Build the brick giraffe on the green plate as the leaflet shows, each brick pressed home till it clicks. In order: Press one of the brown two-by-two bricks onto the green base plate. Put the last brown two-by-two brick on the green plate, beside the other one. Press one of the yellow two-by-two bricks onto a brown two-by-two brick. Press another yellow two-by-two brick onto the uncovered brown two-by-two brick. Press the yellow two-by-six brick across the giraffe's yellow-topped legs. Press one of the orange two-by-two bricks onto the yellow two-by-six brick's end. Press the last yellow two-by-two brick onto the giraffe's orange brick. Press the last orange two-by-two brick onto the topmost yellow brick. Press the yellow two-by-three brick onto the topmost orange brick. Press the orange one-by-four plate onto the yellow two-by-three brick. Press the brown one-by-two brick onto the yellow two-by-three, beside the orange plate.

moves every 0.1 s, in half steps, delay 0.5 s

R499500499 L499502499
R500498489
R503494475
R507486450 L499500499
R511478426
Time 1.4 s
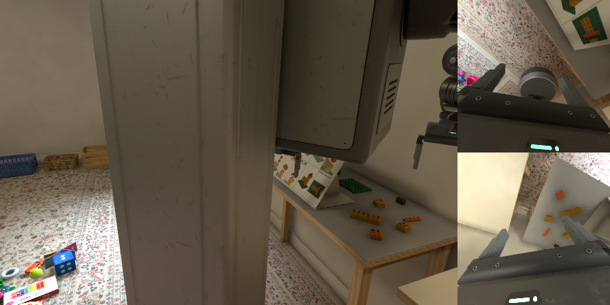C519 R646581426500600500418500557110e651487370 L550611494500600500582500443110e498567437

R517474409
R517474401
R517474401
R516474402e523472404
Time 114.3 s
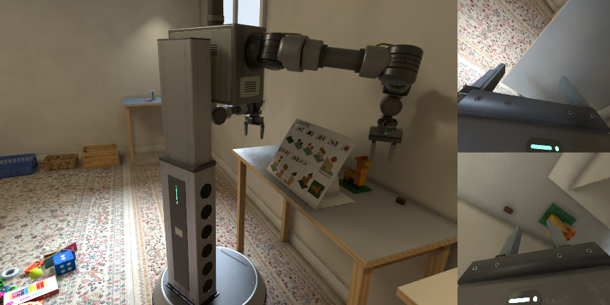C519 R656608510500600500419500558052e626513465 L539625676500600500575500434110e482581624

R533556487501534499500
R520542492500520500500
R510530496499510499500
R501516499
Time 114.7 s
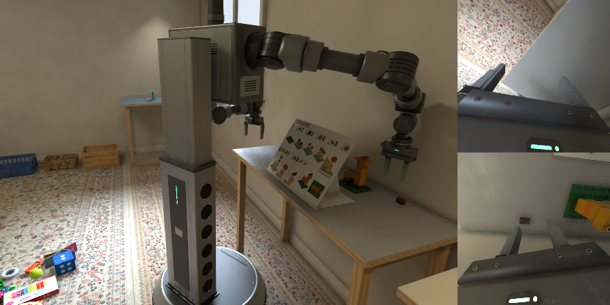C519 R667623504499600500448500585052e628522473 L539626676500600500575500434110e482581624

R500506500
hold
hold
hold
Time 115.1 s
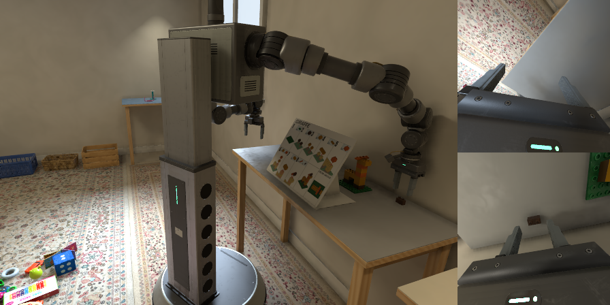C519 R673633501500600500468500595052e628529480 L539626676500600500575500434110e482581624

R501512501
R500524503
R499532501
R499534501
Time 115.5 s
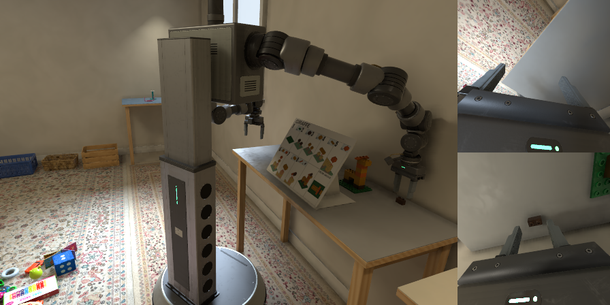C519 R673634501500600500469500595052e628529480 L539626676500600500575500434110e482581624

R500526500
R499518501
R500510500
R500506500
hold
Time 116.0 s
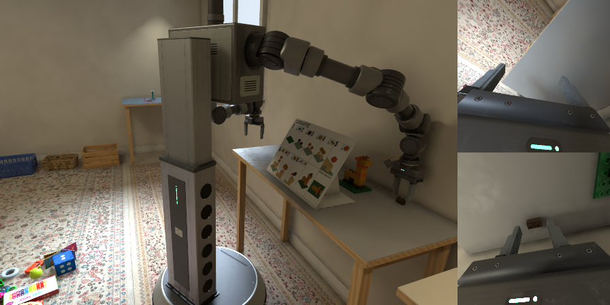C519 R673639501500600500469500595052e627533484 L539626676500600500575500434110e482581624

R500502500500500500460
R500500500500500500460
R500500500500500500460
R500502500500500500460
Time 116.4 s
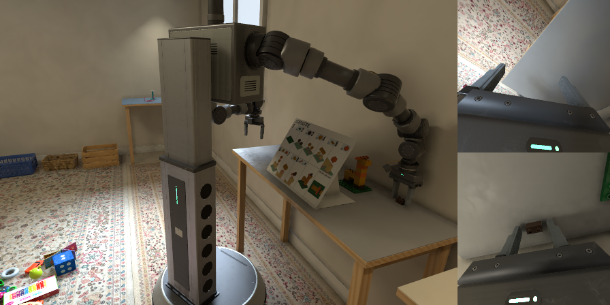C519 R673642501500600500469500595052e627535485 L539626676500600500575500434110e482581624

R500502500500500500466
hold
hold
hold
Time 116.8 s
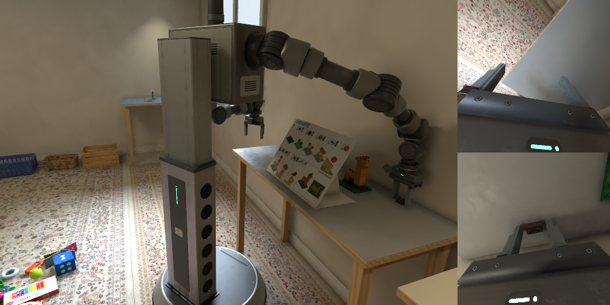C519 R673642501500600500469500595034e627535485 L539626676500600500575500434110e482581624

R500486500
R496466501500496500500
R484440504500482500500
R472422511501470501500
R458414514501456501500
R449412517500446500500
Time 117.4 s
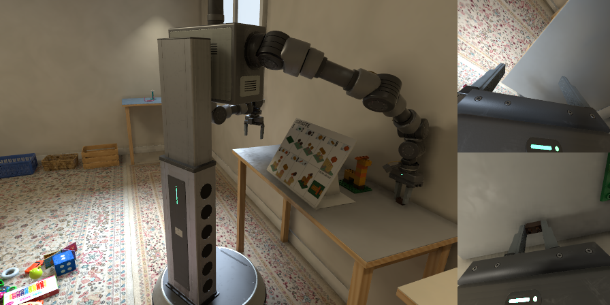C519 R673642501500600499469501595031e627534484 L539626676500600500575500434110e482581624

R445414518500442500500
R445416521500440503500
R448424530500436503500
R449436540499430501500e500470492
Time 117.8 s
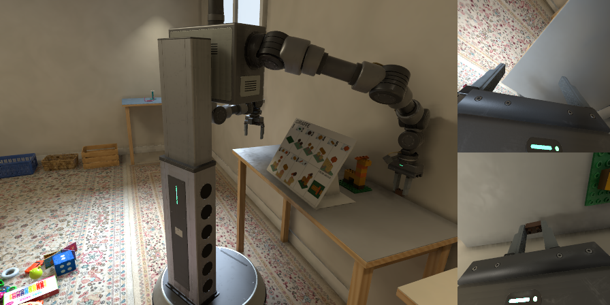C519 R669628503500600500454500589031e627523472 L539626676500600500575500434110e482581624

R456456550499426501500e507478510
R465474558499426501500
R472490565499426501500
R477502565500432500500
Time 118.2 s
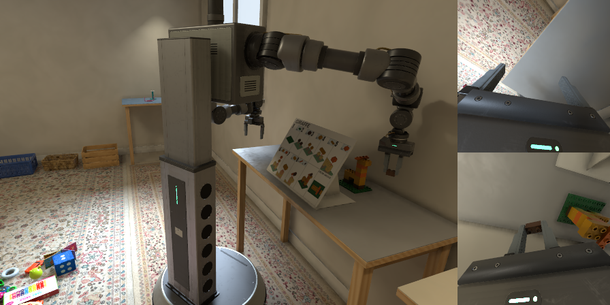C519 R658609507501600500421500561031e625513463 L539626676500600500575500434110e482581624

R482510558501440501500
R486514545501452501500
R492518528500470500500
R496520513500486500500
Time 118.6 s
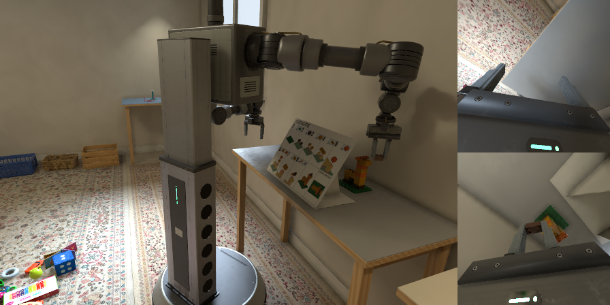C519 R649600518501600500401501512031e628511468 L539626676500600500575500434110e482582624

R499514504500496500500
hold
hold
R499502499
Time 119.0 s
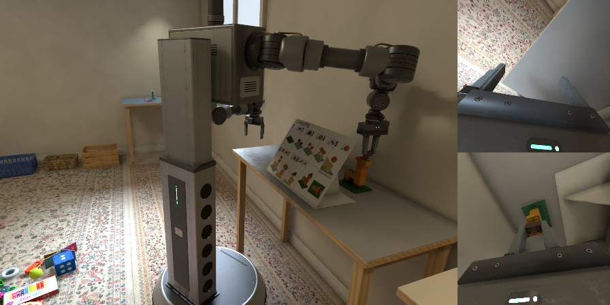C519 R646602529500600500404500471031e630513476 L539626676500600500575500434110e482582624

hold
hold
hold
hold
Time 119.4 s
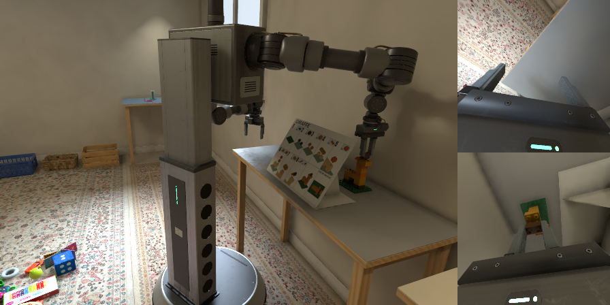C519 R645604530500600500405500468031e630514477 L539626676500600500575500434110e482582624

hold
R500506503500498500500
R500510503
R500510503
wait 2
R500504500
R500506500
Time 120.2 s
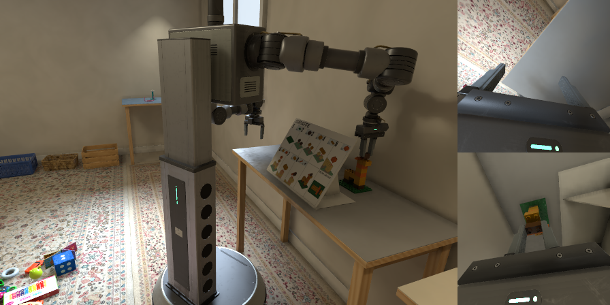C519 R646605531500600500406500467031e630514477 L539626676500600500575500434110e482582624

R499508501
R499510501
R499512501
R500516500
R500516500
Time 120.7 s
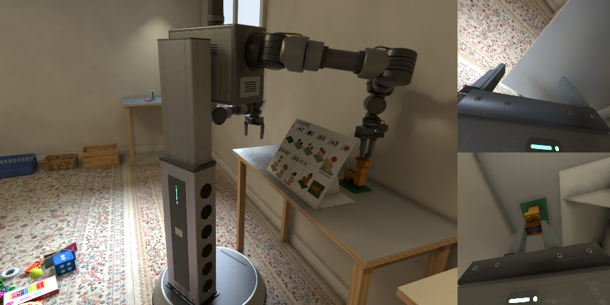C519 R646606531500600500406500467031e630515477 L539626676500600500575500434110e482582624

hold
hold
R500516500
hold
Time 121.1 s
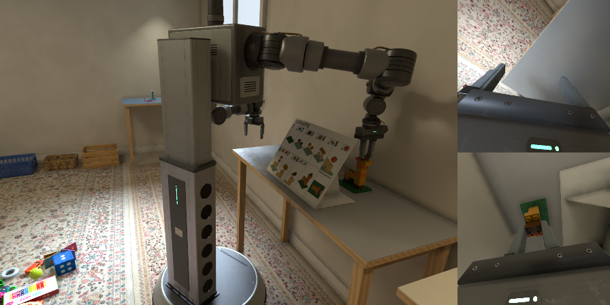C519 R646607531500600500406500467031e630515478 L539626676500600500575500434110e482582624

R500514500
R500510500
R500504500
hold
R500502500500500500522
hold
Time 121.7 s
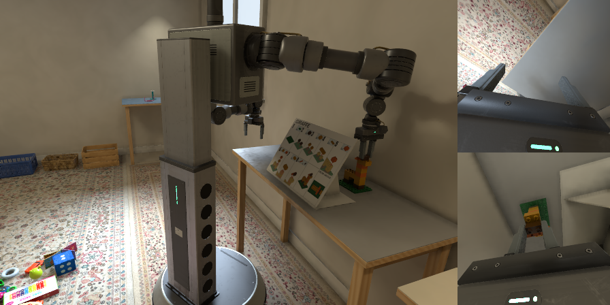C519 R646607531500600500406500467031e630515478 L539626676500600500575500434110e482582624

hold
hold
hold
hold
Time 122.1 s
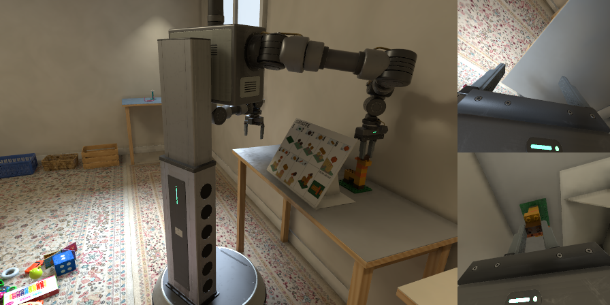C519 R646607531500600500406500467031e630515478 L539626676500600500575500434110e482582624

hold
hold
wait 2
R499486499
R497468494
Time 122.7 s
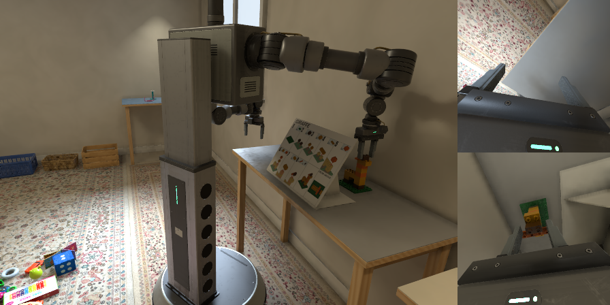C519 R646607531500600500406500467053e630515478 L539626676500600500575500434110e482582624

R496452473
R491444449
R486448426
R484462414
R486474421
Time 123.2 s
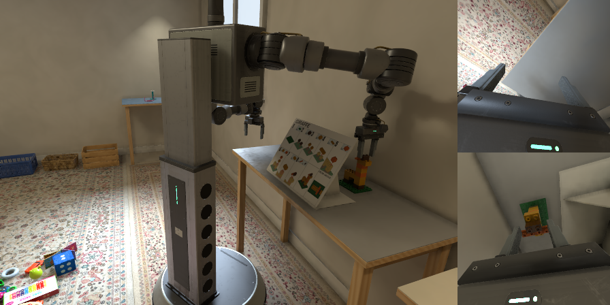C519 R645604530500600500406500467053e630514476 L539626676500600500575500434110e482582624

R489482435
R491490455
R494496475
R497498489
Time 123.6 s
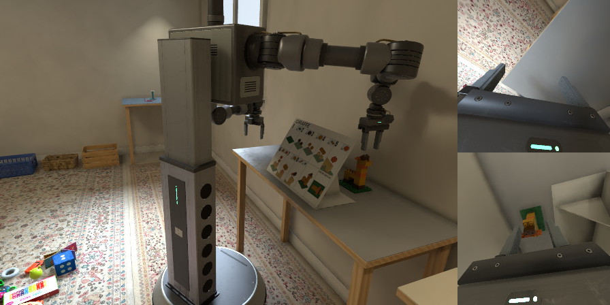C519 R643593516500600500406501467053e625508462 L539626676500600500575500434110e482582624

R499500496
R500502500
hold
hold
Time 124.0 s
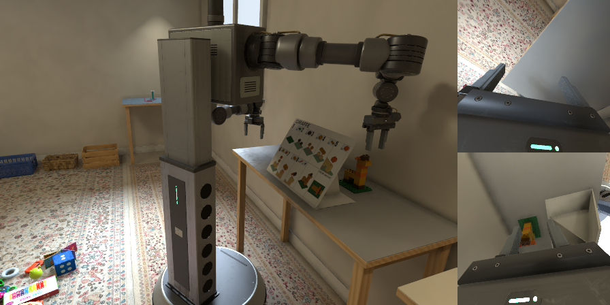C519 R641590506500600500406500467053e620506452 L539626676500600500575500434110e482582624

hold
hold
hold
hold
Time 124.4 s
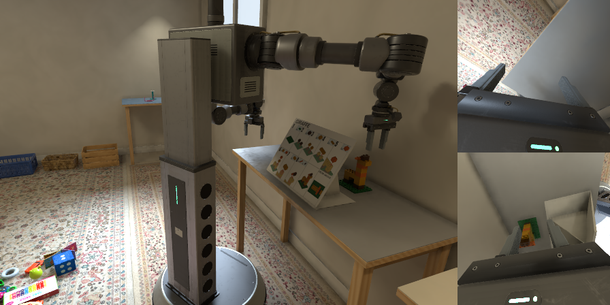C519 R641589505500600500406500467053e620506452 L539626676500600500575500434110e482582624

hold
hold
hold
hold
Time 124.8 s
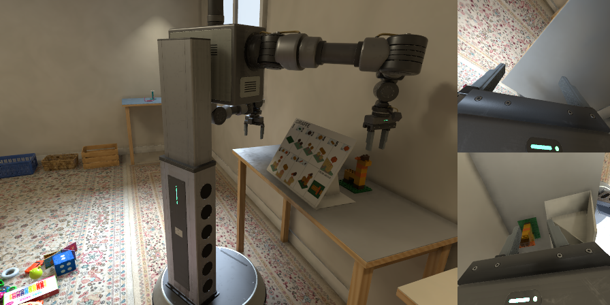C519 R641589505500600500406500467053e620506452 L539626676500600500575500434110e482582624

hold
hold
hold
hold
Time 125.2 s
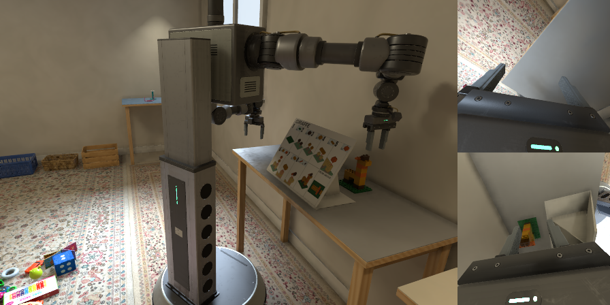C519 R641589505500600500406500467053e620506452 L539626676500600500575500434110e482582624

done
